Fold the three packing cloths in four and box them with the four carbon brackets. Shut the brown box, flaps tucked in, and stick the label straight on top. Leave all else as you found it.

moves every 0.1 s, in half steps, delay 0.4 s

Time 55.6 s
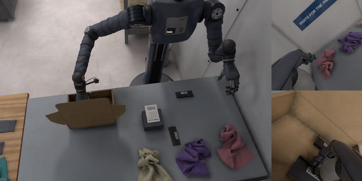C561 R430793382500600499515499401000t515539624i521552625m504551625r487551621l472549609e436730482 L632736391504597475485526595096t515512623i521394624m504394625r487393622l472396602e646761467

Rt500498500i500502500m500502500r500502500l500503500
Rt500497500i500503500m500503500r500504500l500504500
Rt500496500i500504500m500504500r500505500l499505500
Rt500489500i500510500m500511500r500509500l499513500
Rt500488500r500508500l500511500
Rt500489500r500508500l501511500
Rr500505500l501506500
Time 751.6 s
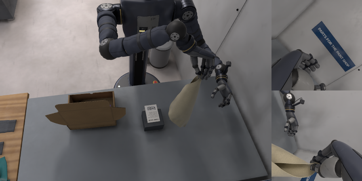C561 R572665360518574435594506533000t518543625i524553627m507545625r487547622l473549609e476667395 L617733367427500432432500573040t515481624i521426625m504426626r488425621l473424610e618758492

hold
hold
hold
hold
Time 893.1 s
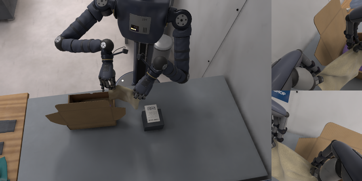C561 R476732385521592467479472407000t516535624i520549625m504550626r487547622l472588610e398720455 L507732374477597500554513583000t516463625i520448626m504450625r488453622l472451609e576750415

hold
hold
hold
hold
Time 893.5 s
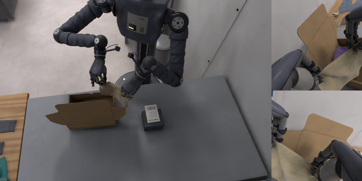C561 R462732391517592465467472410000t516535624i520549625m504550626r487547622l472588610e394720467 L491732377477597503564513576000t516463625i520448626m504450625r488453622l472451609e567750410

hold
hold
hold
hold
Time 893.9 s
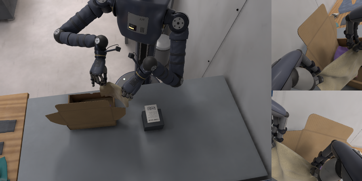C561 R463732391516592465467472410000t516535624i520549625m504550626r487547622l472588610e394720467 L492732377477597503564513576000t516463625i520448626m504450625r488453622l472451609e567750410

hold
hold
hold
hold
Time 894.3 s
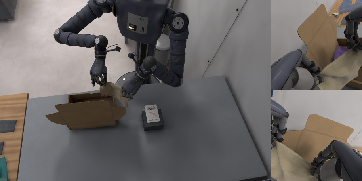C561 R463732391516592465467472410000t516535624i520549625m504550626r487547622l472588610e394720467 L492732377477597503564513576000t516463625i520448626m504450625r488453622l472451609e567750410

hold
L499500502
R491500505500498500500 L492500507500498500500
R480500508503494499500 L484500514501496503500
R467500513503490499500 L473498523500492504500
R458498517504486497500 L465498532500488504500
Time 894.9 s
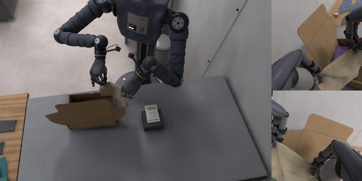C561 R463732391516592465467472410000t516535624i520549625m504550626r487547622l472588610e394720467 L492732377477597503564513576000t516463625i520448626m504450625r488453622l472451609e567750410

R449500522505482498500 L455498538502486505500e477498498
R442500523505480498500 L450500542503486508500e487486485
R442500523505480498500 L450500542501484507500e488480479
R443498521506480496500 L449500544501484507500e481478475
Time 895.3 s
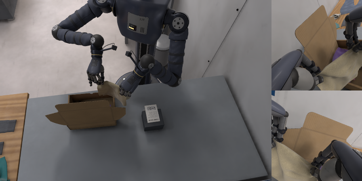C561 R458732393518593467472473408000t516535624i520549625m504550626r487547622l472588610e391719472 L488732380475597503560514579000t516463625i520448626m504450625r488453622l472451609e565751411

R444498524506480496500 L451500545503484508500e474474476
R444500524507480499500 L451500545503484508500e469474476
R446502525507478499500 L450502547502484510500e466472479
R447504526507480499500 L452504548502484510500e463472480
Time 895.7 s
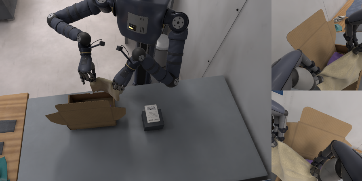C561 R448732397523594473484477404000t516535624i520549625m504550626r487547622l472588610e383711489 L478732388470596501552515584000t516463625i520448626m504450625r488453622l472451609e561749409

R448504528507480499500 L456504550500486509500e458470482
R450504529509480500500 L456506550500486509500e451480496
R450504529510478498500 L455506551500484509500e443498517
R452506530510478498500 L457506552500484509500e439506530
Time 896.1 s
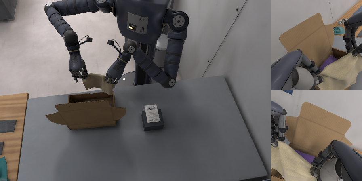C561 R435733404528594483500482402000t516535624i520549625m504550626r487547622l472588610e379703503 L466732399464593498539517591000t516463625i521448626m504450625r488453622l472451609e554743404

R458506526509480500500 L461506548500486509500e446506529
R466504524506484501500 L467504540501488507500e454496517
R474502516504488500500 L475504528501492507500e466488506
R483502512504490500500 L484502519500494504500e478488500
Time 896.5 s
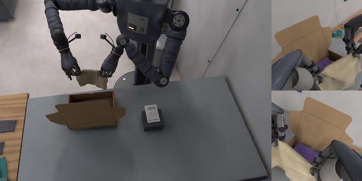C561 R425733409530595492513488402000t516535624i520549625m504550626r487547622l472588610e379698511 L458733408459591494528519594000t516462625i521448626m504450625r488453622l472451609e544740403

R493500505 L493502510e487492500
R497500501
hold
L500498500
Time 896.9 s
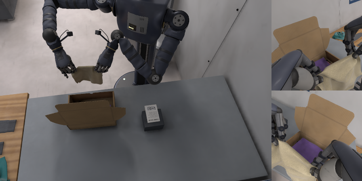C561 R417734415531595501525493404000t517535624i520549625m504550626r487547622l472588610e379696515 L450735417454588490518520596000t516462625i521448626m504450625r488453622l472451609e534739407

hold
hold
hold
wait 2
R500506500 L502508501e504498497
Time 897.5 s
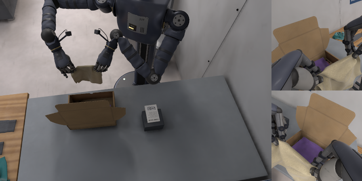C561 R416735415531595502527494404000t517535624i520549625m504550626r487547622l472588610e379696515 L449734418454588490517520596000t516462625i521448626m504450625r488453622l472451609e532738407

R499516502502500501500 L499516502e506494492
R499526502506502501500 L497526501500498500500e510494489
R497534501506502501500 L497534501e513510502
R497542501506502501500 L499542502
R497548501508502502500 L498548504
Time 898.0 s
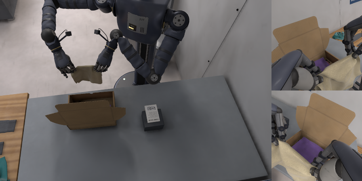C561 R416735415531595502527493404000t517535624i520549625m504550626r487547622l472588610e379696515 L449735418454588490517520596000t516462625i521448626m504450625r488453622l472451609e533738407

R499548497510502503500 L497548501499498502500
R499548493510502503500 L496548498
R500546487 L499546488498496499500
R500544478502502501500 L501544480497494496500
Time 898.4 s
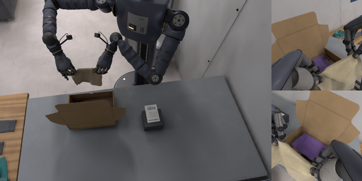C561 R416742416530595506526498403000t517535624i520549625m504550626r487547622l472588610e379698514 L448742418454588489517520596000t516462625i521448626m504450625r488453622l472451609e535740407

R504536469495504502500 L502534472493494492500e505496494
R507528463490504502500 L503528466490492488500
R506522461488502503500 L504520460490490488500
R506516456488502503500 L505516458492490489500
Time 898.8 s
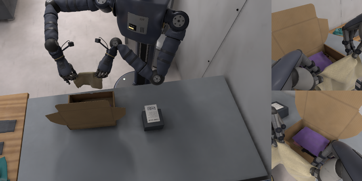C561 R415752414530595511524504403000t516535624i520549625m504550626r487547622l472588610e379702510 L448752417455588488515521597000t516462625i521448626m504450625r488453622l472451609e539744409

R507514454488502501500 L506512456490492488500
R509512453488502501500 L507512454490492488500
R509510455488504501500 L507510454489492490500e500486487
R509508455488504501500 L507508454487492491500e500484487
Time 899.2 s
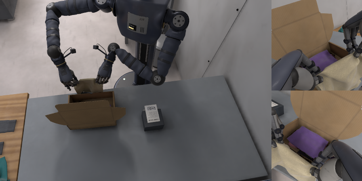C561 R416759407529596505522499403000t516535624i520549625m504550626r487547622l472588610e380707505 L448759410462590480511526596000t516462625i521448626m504450625r488453622l472451609e539743408

R507508454488504501500 L507508454487494491500e500486487
R508508453487504500500e507514472 L507508454487494491500
R508506453487506500500 L508506453485494490500
R508506453487506500500 L505506453486494489500
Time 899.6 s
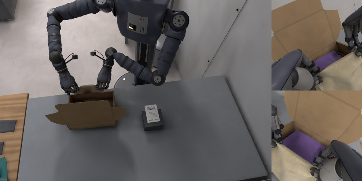C561 R418762396528596497521491403000t516535624i520549625m504550626r487547622l472588610e382711499 L450762400470591471507532594000t516462625i521448626m504450625r488453622l472451609e539741406

R509508455487506500500 L505508453487494489500
R509508455487506500500 L506510456487496491500
R509510455487508500500 L506512456487496491500
R507514454485508499500 L507514454487496491500
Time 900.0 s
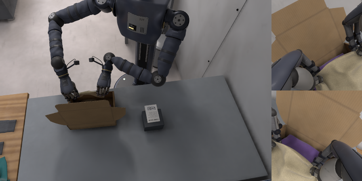C561 R419763386528595488518482403000t516535624i520549625m504550626r487547622l472588610e383714493 L452763390478589461506541591000t516462625i521448626m504450625r488453622l472451609e539738403

R508518457485508499500 L506516456487498491500e500488491
R508520457487506500500 L506520456487498491500
R507524459488504501500 L507522459489500495500
R506528461490504502500 L505528462494502495500
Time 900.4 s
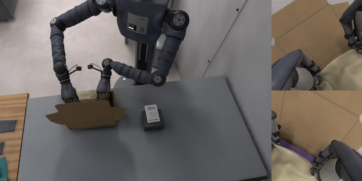C561 R420765377527594479514474404000t516535624i520549625m504550626r487547622l472588610e386719487 L453765381485587453506549587000t516462625i521447626m504450625r488453622l472451609e539736402

R506530470492502503500 L507530468495500496500
R504528478494502504500m501489494 L504528478497500496500
R502524487 L502524487497500496500
R500516496498500504500 L500518496499500497500
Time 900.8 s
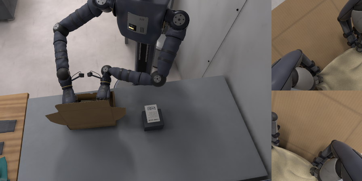C561 R422769366526591467509464407000t516535624i520549625m504550626r487547622l472588610e390724481 L454769370492582444508557582000t516462625i521447626m504450625r488453622l472451609e539735401

R500508500
hold
hold
L500500500
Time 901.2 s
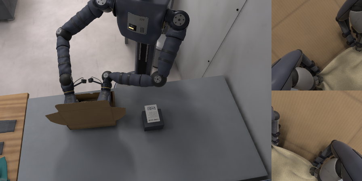C561 R423775361524590463508460409000t517535624i521549625m507550626r487547622l472588610e394728477 L455775365494581442510558581000t516462625i521447626m504450625r488453622l472451609e539736401

hold
R500500500
hold
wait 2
Li498523489
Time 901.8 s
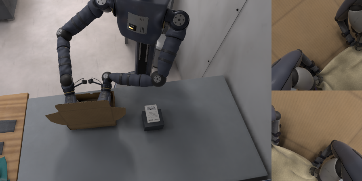C561 R423776361523590463509460409000t517535624i521550625m508550626r487547622l472588610e394728477 L455777364495581442510558580000t516462625i521447626m504450625r488453622l472451609e539736402

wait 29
Rt502530486i498482491r500501500l501500500 Lt503468484i497522490m501507496r500499500
Rt500519493i500493496m496498497r500504500l500493501 Lt501481492i498511495m500500498r499493500l499494501
Rt498502499i500508500m496510499r500512501l502485501 Lt499501498i499495499m500490500r500488501l499485501
Rt497493501i499515500m497516501r499515500l502484499 Lt498511500i499488500m499486500r500486500l499480501
Rt498490501i499514499m499513499r500514500l500491499 Lt499514501i500485500m500486501l500486500
Rt499490502i500511500m499509500 Li500490499m500492500r500492499l501495499
Rt500496500i500504500m500502499r500505500l500497500 Lt500504500i500497499m500498500l501500499
Rl500497499 Li500501500l501500499
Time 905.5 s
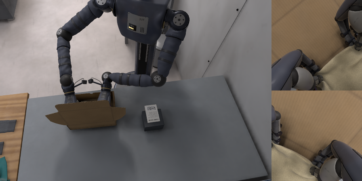C561 R423776361523590463509460409001t517537623i522552625m505553625r487551622l472580611e394729477 L455777364495581442510558580000t516460624i521445626m504446625r487447622l472445610e539736402

Rt500501500i500499500m500499500 Lt500499500i500501500
hold
hold
hold
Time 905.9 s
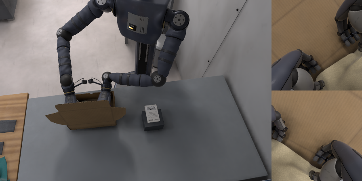C561 R423776361523590463509460409025t515527625i521567625m504567625r487565622l473571610e394729477 L455777364495581442510558580025t515473625i521433625m504433625r487435621l472432610e539736402

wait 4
R499492502503500499500 L502492501
R499482502 L501482503502502501500
R498470504501500498500 L502472505e504486487
R498464508504500497500 L502464510504502502500e504484487
R495458515511498496500 L501458516507502504500e511486487
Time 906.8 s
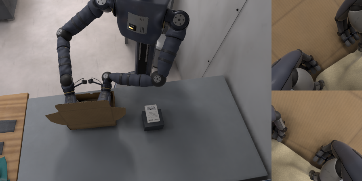C561 R423776361523590463509460409023t515528625i521566625m504566625r487566622l473568609e394729477 L455777364495581442510558580023t515472625i521434625m504434625r487434621l473432609e539736402

R494454522515494496500 L503454521512502508500e513488486
R492454525517492497500 L503452526517504511500
R491456527517492497500 L502456528518504509500
R492460525516492499500 L501460525516502508500
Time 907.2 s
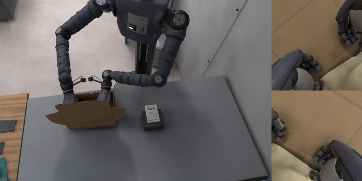C561 R422771362524590465508462408023t515528625i521566625m504566625r487566622l473568609e392726478 L455771366494582443511557581023t515472625i521434625m504434625r487434621l473432609e540734400

R494464522514494498500 L500466522513502509500
R494474517512496499500 L501474516510502507500
R495482511507496499500 L501484512507502504500
R497490505504498500500 L501492507
